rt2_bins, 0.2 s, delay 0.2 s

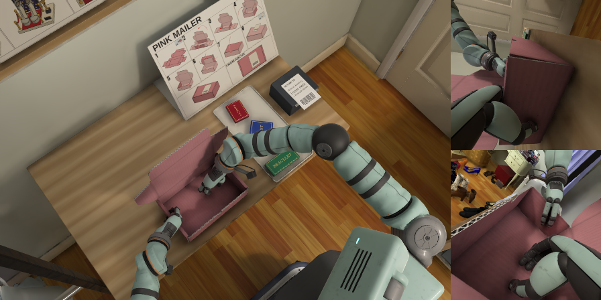R 553 30 875, -1 -1 -100, 11 99 -1, 25, tips 14 20 104, 18 57 105, 3 59 105. L 563 195 892, 59 -13 -80, -10 97 -23, 4, tips 14 -32 103, 21 -47 104, 5 -50 105. Base. Camera 217 257 2222, 28 -23 -93, -64 -77 0

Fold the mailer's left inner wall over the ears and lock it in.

0 128 128 128 128 128 128 172 128 128 128 128 128 128 128 128 128 128 128 125 143 130 128 255 128 128 128 128 128 128 128 128 128 128 128 128
